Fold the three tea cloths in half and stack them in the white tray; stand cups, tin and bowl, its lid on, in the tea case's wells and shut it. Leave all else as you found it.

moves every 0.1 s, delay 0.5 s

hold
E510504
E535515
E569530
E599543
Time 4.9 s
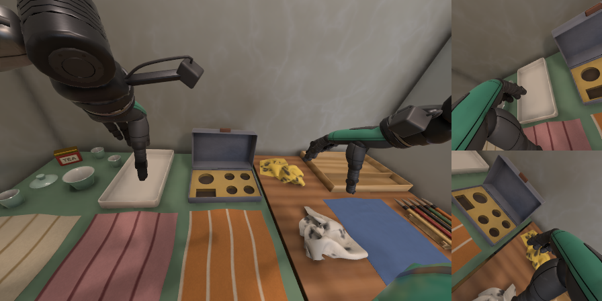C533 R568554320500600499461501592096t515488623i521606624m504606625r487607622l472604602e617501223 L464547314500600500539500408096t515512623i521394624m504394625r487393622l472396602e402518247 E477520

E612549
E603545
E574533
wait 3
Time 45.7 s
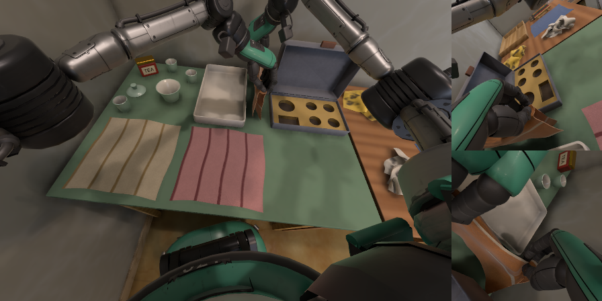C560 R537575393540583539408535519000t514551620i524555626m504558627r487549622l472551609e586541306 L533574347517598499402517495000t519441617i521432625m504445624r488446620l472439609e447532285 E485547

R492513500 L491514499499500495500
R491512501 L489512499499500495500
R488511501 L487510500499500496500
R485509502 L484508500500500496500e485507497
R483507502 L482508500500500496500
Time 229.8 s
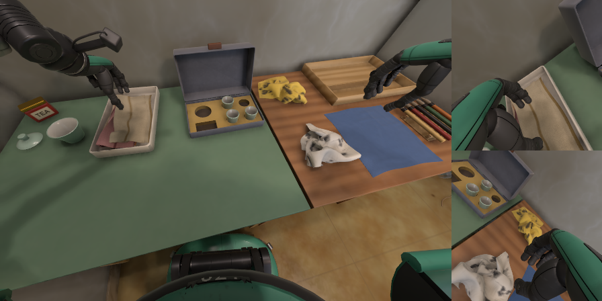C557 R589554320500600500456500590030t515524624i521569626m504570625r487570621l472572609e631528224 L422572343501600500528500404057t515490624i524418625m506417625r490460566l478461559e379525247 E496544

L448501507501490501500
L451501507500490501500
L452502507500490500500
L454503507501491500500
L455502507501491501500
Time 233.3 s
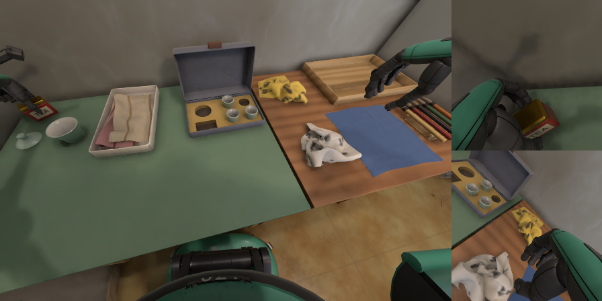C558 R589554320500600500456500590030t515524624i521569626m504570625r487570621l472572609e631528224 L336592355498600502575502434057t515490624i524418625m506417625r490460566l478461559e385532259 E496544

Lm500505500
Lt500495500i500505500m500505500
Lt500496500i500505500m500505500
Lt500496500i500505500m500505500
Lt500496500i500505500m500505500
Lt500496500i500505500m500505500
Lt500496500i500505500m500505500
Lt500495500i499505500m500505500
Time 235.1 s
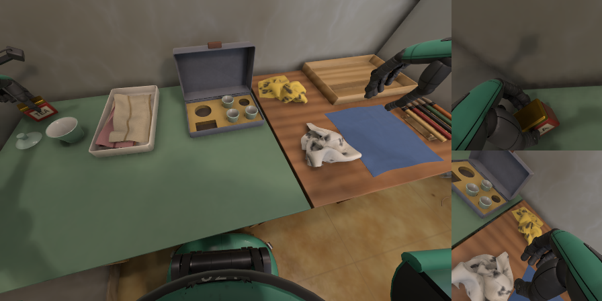C558 R589554320500600500456500590030t515524624i521569626m504570625r487570621l472572609e631528224 L336592355498600502575502434031t515477624i523431625m506431625r490460563l479461556e385532259 E496544

L500494500r500499498l500499498
L500483500
L501474500500501500500
L502471499r499499498l500499499
L506473498500502500500e496488493
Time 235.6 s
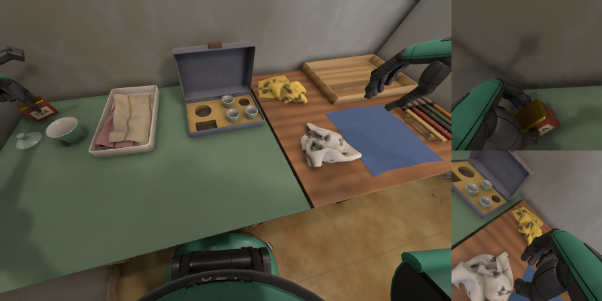C558 R589554320500600500456500590030t515524624i521569626m504570625r487570621l472572609e631528224 L336592355498600502575503434031t515478624i524432626m506432625r490460559l479460554e385532259 E496544

L510475497500503500500
L518477496500503500500r500498499l500499499
L528479495500504500500
L538482493500505500500
L543486492500505499500
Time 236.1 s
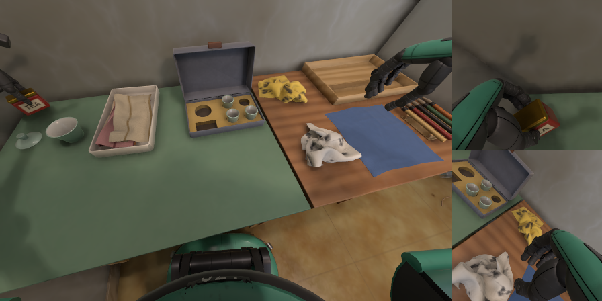C558 R589554320500600500456500590030t515524624i521569626m504570625r487570621l472572609e631528224 L337581355498600502574503433031t515478624i524432626m506432625r490459557l478459552e383529257 E496544

L545491492500505499500
L545495493500505499500
L545498493499506500500
L546499494499506500500e498497494
L548499493499506499500
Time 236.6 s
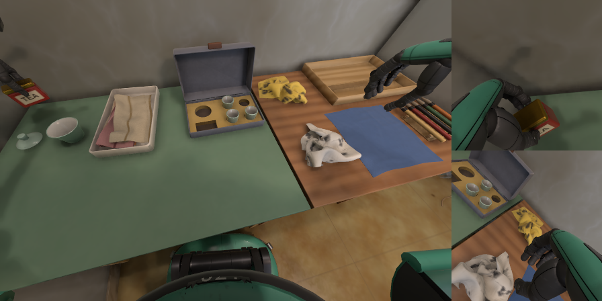C557 R589554320500600500456500590030t515524624i521569626m504570625r487570621l472572609e631528224 L351572352498600502569503428031t515478624i524432626m506432625r490457556l478458551e379526248 E496544

L550499493500506499500
L550499493500506499500
L551499494500506500500
L552499494500507500500
L553500494499507500500
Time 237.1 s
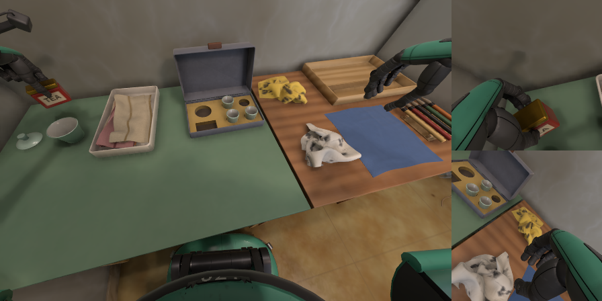C557 R589554320500600500456500590030t515524624i521569626m504570625r487570621l472572609e631528224 L377570349498600502561503421031t515478624i524432626m506432625r490457556l478458551e378525243 E496544

L553499494499507499500e504494511
L553499494500506499500
L553498494500506499500
L552500494500506500500
L551500495500506500500
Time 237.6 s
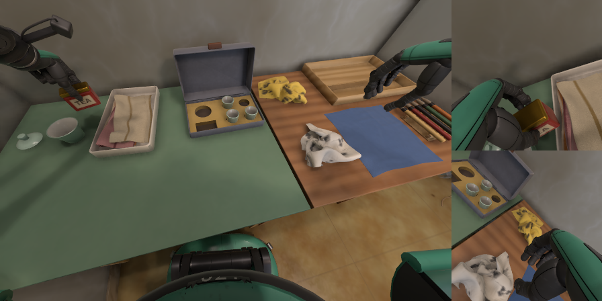C557 R589554320500600500456500590030t515524624i521569626m504570625r487570621l472572609e631528224 L400570346498600502553503415031t515478624i524432626m506432625r490457556l478458551e378526245 E496544

L551500495500506500500
L551500494499506499500e513496524
L550501494499505499500e515495525
L548502495500505500500e518494526
L548501496500505500500
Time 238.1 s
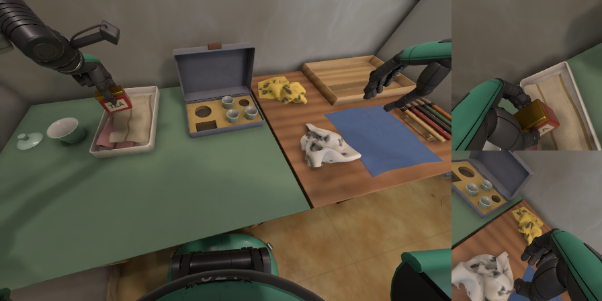C557 R589554320500600500456500590030t515524624i521569626m504570625r487570621l472572609e631528224 L426570343498600503544503410031t515478624i524432626m506432625r490457556l478458551e382524253 E496544

L546502495500505500500
L544503496500504499500
L542504498500504500500
L540504499500504500500
L537504499500504500500e523498520
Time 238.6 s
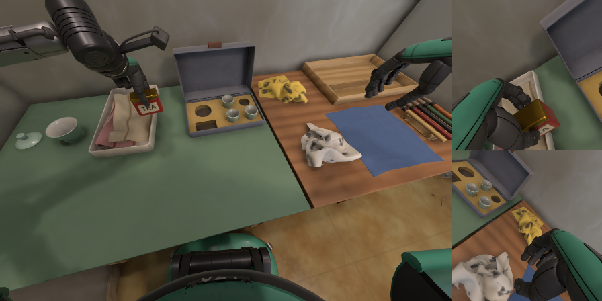C557 R589554320500600500456500590030t515524624i521569626m504570625r487570621l472572609e631528224 L453571340499600502535503406031t515478624i524432626m506432625r490457556l478458551e390522266 E496544

L534505499500504499500e521499517
L531507500e521500516
L529511500500502500500
L526512502501502500500
L523513502500502500500
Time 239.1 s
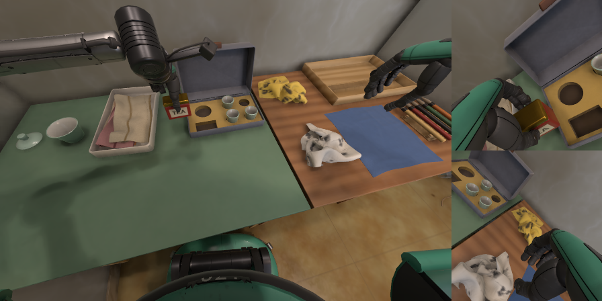C557 R589554320500600500456500590030t515524624i521569626m504570625r487570621l472572609e631528224 L472573339499600502529502404031t515478624i524432626m506432625r490457556l478458551e401522277 E496544

L516510501
L508505500500501500500
L502501500
hold
Lt502485497m499507498
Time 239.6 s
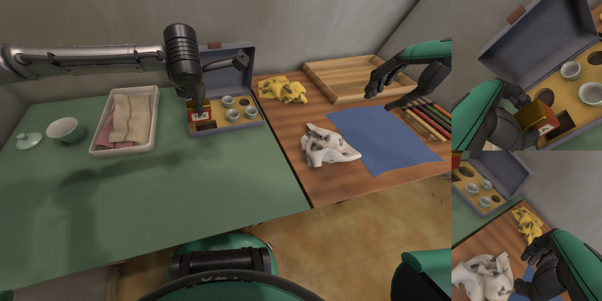C558 R589554320500600500456500590030t515524624i521569626m504570625r487570621l472572609e631528224 L486578340499600502525502403031t515478624i524432626m506432625r490457556l478458551e411524285 E496544

hold
L499503501
L499507502500501500500
L499511502
L499511501
L500509500
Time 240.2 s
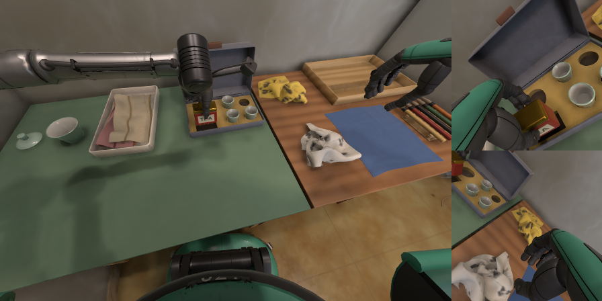C558 R589554320500600500456500590030t515524624i521569626m504570625r487570621l472572609e631528224 L488580340499600502524502403031t515478624i524432626m506432625r490457556l478458551e413525286 E496544

L500507500
hold
hold
hold
L499502499
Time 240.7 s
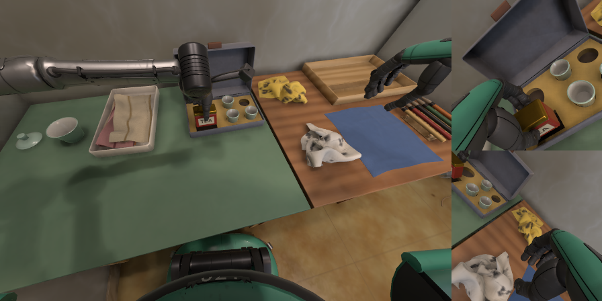C558 R589554320500600500456500590030t515524624i521569626m504570625r487570621l472572609e631528224 L488584341499600502523502403031t515478624i524432626m506432625r490457556l478458551e413527286 E496544

L499505499e500499500
L499508499
L500507500
L500507500
L500506500
L500504500
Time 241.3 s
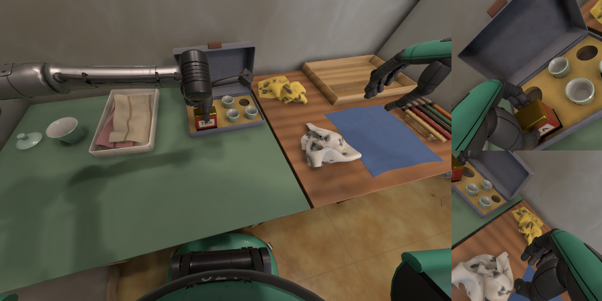C558 R589554320500600500456500590030t515524624i521569626m504570625r487570621l472572609e631528224 L487587340499600502523502403031t515478624i524432626m506432625r490457556l478458551e413528286 E496544

L500502500
hold
hold
hold
hold
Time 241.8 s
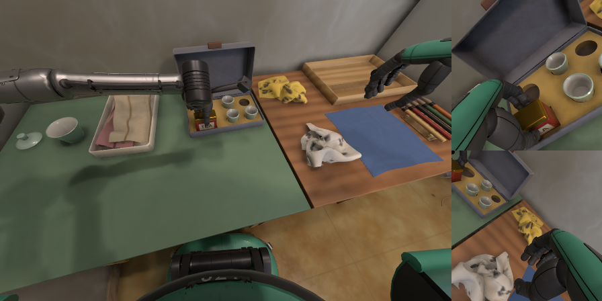C558 R589554320500600500456500590030t515524624i521569626m504570625r487570621l472572609e631528224 L487590340499600502523502403031t515478624i524432626m506432625r490457556l478458551e413529286 E496544

Lt501489498i499506498m500505498
Lt500496500i500502500m500502500
Lt500501500i500499500m500499500
Lt500501500i500498500m500498500
Lt500501500i500498500m500498500
Lt500502500i500497500m500498500
Lt500505500i500493500m500494500r500501501l500501501
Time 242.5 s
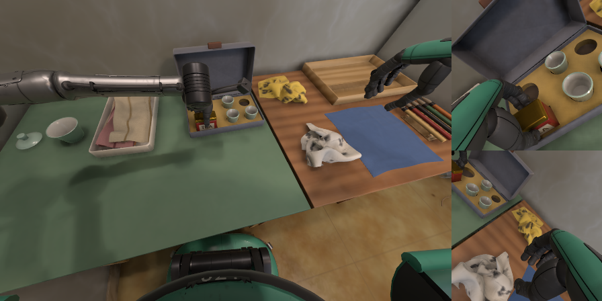C558 R589554320500600500456500590030t515524624i521569626m504570625r487570621l472572609e631528224 L487590341499600502523502403032t515479625i524432625m506432625r490457556l478458551e413529286 E496544

Lt500510500i500489500m500489500r500501502l501502504
Lt500514500i500485500m500485500r500502506l500501503
Lt500516500i499483500m500483500r500501504l501502506
L500500499t500518500i499483500m500482500r500503504l500501503
Lt500518498i499484499m500482499r500502504l500500503
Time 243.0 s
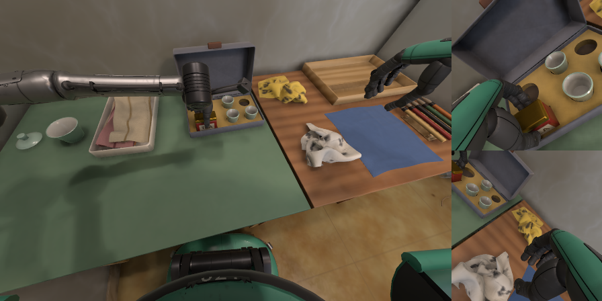C558 R589554320500600500456500590030t515524624i521569626m504570625r487570621l472572609e631528224 L487590341499600502523502403039t515482625i524427626m506428626r490457556l478458551e413529286 E496544

Li500488498m500486499l500500502
Li500492498
Li500496499r500499501
Lr500499501l501500501
Lr500499501
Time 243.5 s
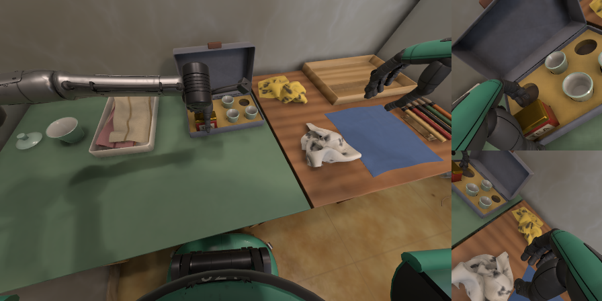C558 R589554320500600500456500590030t515524624i521569626m504570625r487570621l472572609e631528224 L487590340499600502523502403089t515506625i524402626m506402626r490461562l478460557e413529286 E496544

Lr500499501
hold
Lr500500501
hold
hold
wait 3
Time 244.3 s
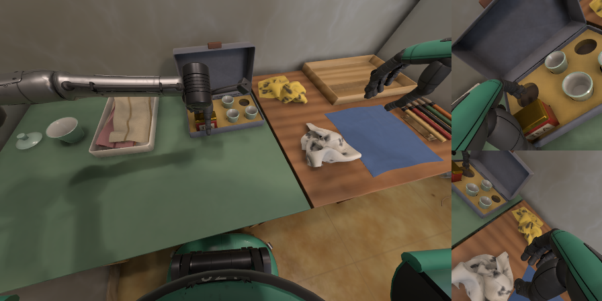C558 R589554320500600500456500590030t515524624i521569626m504570625r487570621l472572609e631528224 L487590340499600502523502403096t515512623i524394624m506394625r490460566l479460559e413529286 E496544

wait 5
L500498500
L500489500
L500478500
L499473500500501500500
L497474499e495487497
L487477498500502500500e486487491
L475480498500503500500e475490484
L462484497500504500500e466494476
L455490496500504500500e462498471
L453494496500504500500e462500467
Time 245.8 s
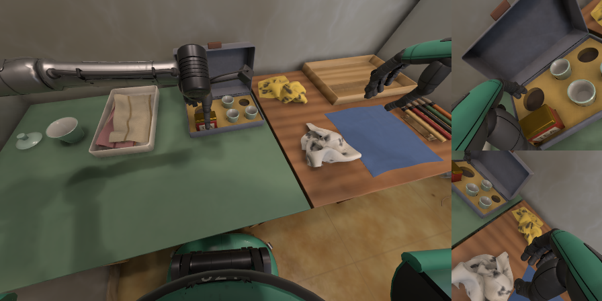C558 R589554320500600500456500590030t515524624i521569626m504570625r487570621l472572609e631528224 L487581340499600502522502403096t515512623i524394624m506394625r490460566l479460559e412525285 E496544

L454499496500505500500e466503466
L454499496500505500500e469503464
L452500495499505500500e470504461
L450500495499505500500e473503459
L449500495500506500500
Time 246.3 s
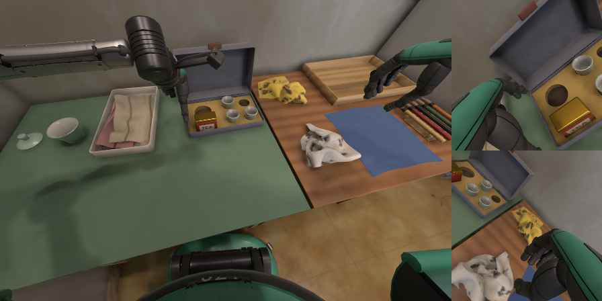C558 R589554320500600500456500590030t515524624i521569626m504570625r487570621l472572609e631528224 L469574339500600503516503401096t515512623i524394624m506394625r490460566l479460559e396523273 E496544

L448500496500505500500
L448500495500505500500
L448500496500505500500
L448500495500506500500
L449500495500505500500
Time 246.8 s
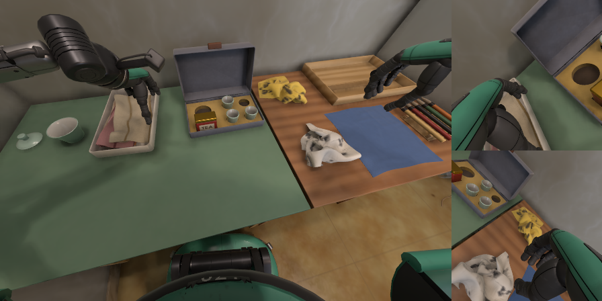C557 R589554320500600500456500590030t515524624i521569626m504570625r487570621l472572609e631528224 L445575337500600503507503400096t515512623i524394624m506394625r490460566l479460559e382525254 E496544

L450499495500505500500
L452500495500505500500
L454501495500505500500
L456503495500505501500
L458506495500505501500
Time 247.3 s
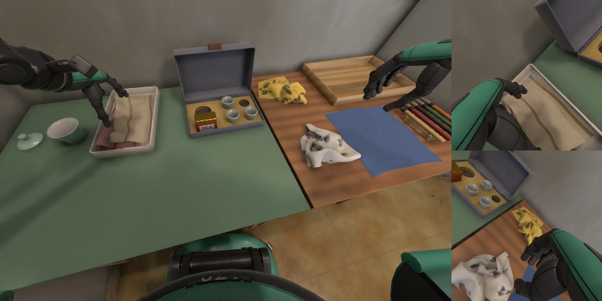C557 R589554320500600500456500590030t515524624i521569626m504570625r487570621l472572609e631528224 L419575335501600503498503400096t515512623i524394624m506394625r490460566l479460559e375527234 E496544

L461509495500505500500
L463510496500504500500
L466510496500504500500
L468509496500504500500
L472509496500503500500
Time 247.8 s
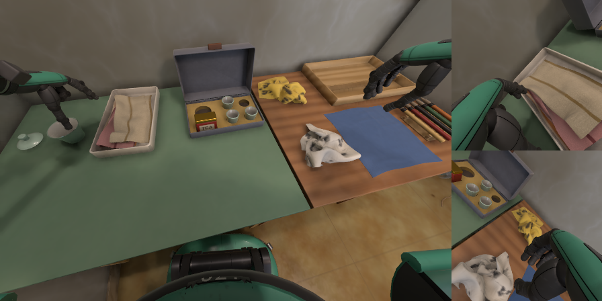C557 R589554320500600500456500590030t515524624i521569626m504570625r487570621l472572609e631528224 L396576332500600503489503401096t515512623i524394624m506394625r490460566l479460559e374528224 E496544

L476508497500502501500
L486505498
L495502499500501500500
L500500500
hold
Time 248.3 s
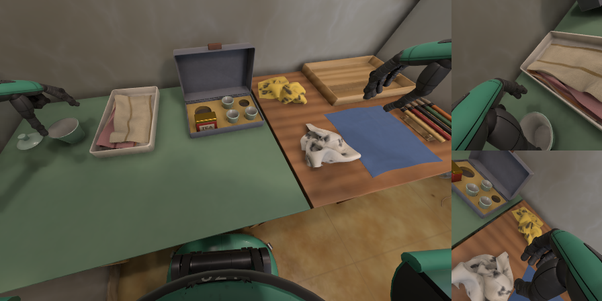C557 R589554320500600500456500590030t515524624i521569626m504570625r487570621l472572609e631528224 L379581330501600503482503402096t515512623i524394624m506394625r490460566l479460559e374528222 E496544

hold
hold
hold
hold
hold
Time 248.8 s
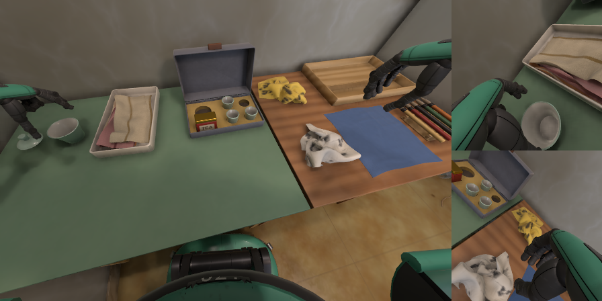C557 R589554320500600500456500590030t515524624i521569626m504570625r487570621l472572609e631528224 L376582330501600503481503402096t515512623i524394624m506394625r490460566l479460559e374529222 E496544

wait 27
L500503499
L500507499
L500511499
L500512499499500500500
L500512499
L500512499
L500511499
L500509500
L501505500
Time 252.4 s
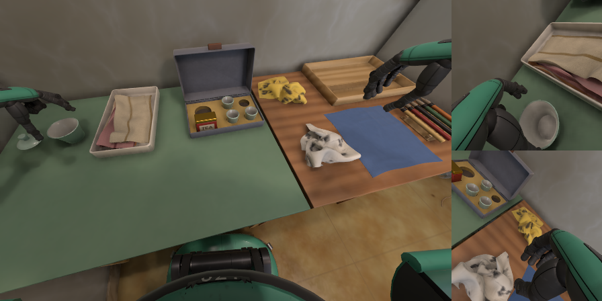C557 R589554320500600500456500590030t515524624i521569626m504570625r487570621l472572609e631528224 L376585330501600502481503402096t515512623i524394624m506394625r490460566l479460559e374529222 E496544

hold
hold
hold
Lt500491501i500507501m500505500
Lt500490501i500508501m500506500
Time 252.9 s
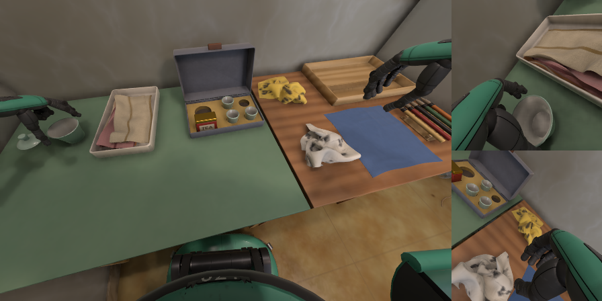C557 R589554320500600500456500590030t515524624i521569626m504570625r487570621l472572609e631528224 L376591329501600502481502402096t515512623i524394624m506394625r490460566l479460559e374529222 E496544

Lt500491501i500508501
Lt500493500i500506500m500506500
Lt500493500i500505500m500506500
Lt500494500i500505500m500506500
Lt500499500i501500500m500505500
Lt500496500i500502500m500501500
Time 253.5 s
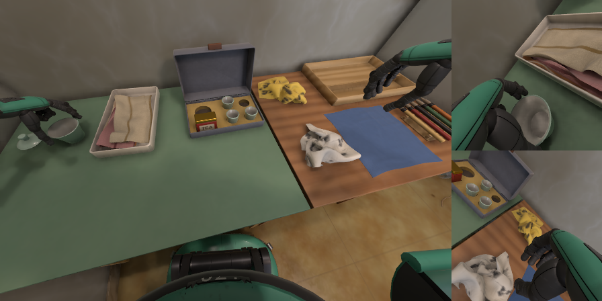C557 R589554320500600500456500590030t515524624i521569626m504570625r487570621l472572609e631528224 L376591329501600502481502402087t515503624i523402625m506400625r490460566l479460559e374529222 E496544

Lt500491501i500504501m500502501r500500499
Lt500486501i499506501m500504500r500500497l500500498
Lt501485501i499508501m500506500
Lr500500497l501500497
Lr500500497
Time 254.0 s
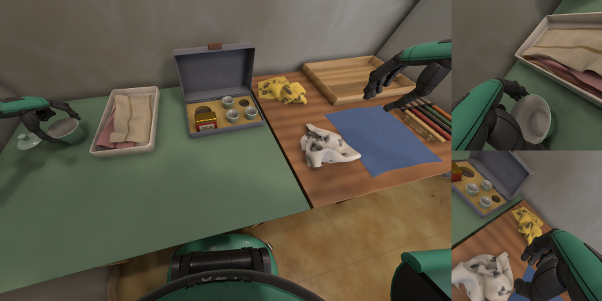C557 R589554320500600500456500590030t515524624i521569626m504570625r487570621l472572609e631528224 L376591329501600502481502402079t515500624i524405625m506406625r490460566l479460559e374529222 E496544

Lr500500497l501500498
Lr500500497l500500498
hold
L500494500r500500497l500500498
L500486500
L500479500500501500500r500499498l500499498
L501477500
